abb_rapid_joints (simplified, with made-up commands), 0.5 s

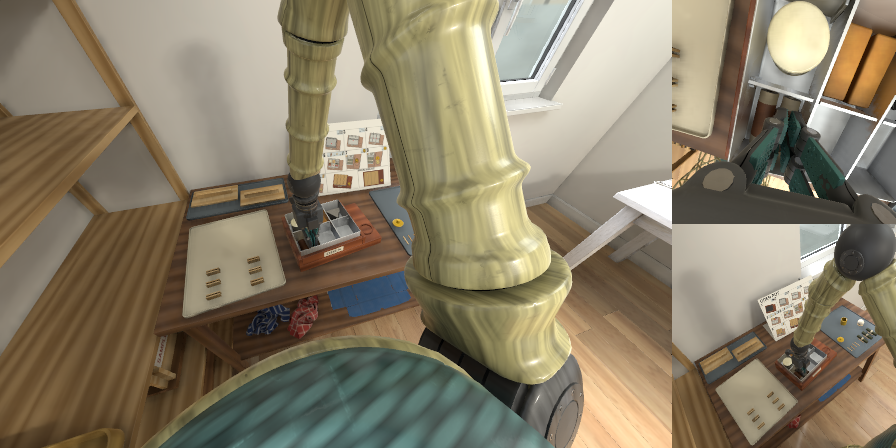R joints 145 2 -1 128 -2 -17 8, 576 -238 79, 0 0 -100, -15 -99 0, 4. Torso joints 582. Head -33 46. Camera 118 -44 652, 59 -38 -72, -54 -84 0
MoveAbsJ [145.5,1.6,-1.2,127.8,-1.6,-17.4,8.2], v10, fine, tool0;
g_MoveTo 4.1;
Set_torso [582.0];
Set_head [-32.7,45.7];

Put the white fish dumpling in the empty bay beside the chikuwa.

MoveAbsJ [149.0,1.6,-1.3,128.1,-1.6,-20.6,8.1], v80, fine, tool0;
g_MoveTo 7.1;
Set_head [-32.5,45.7];
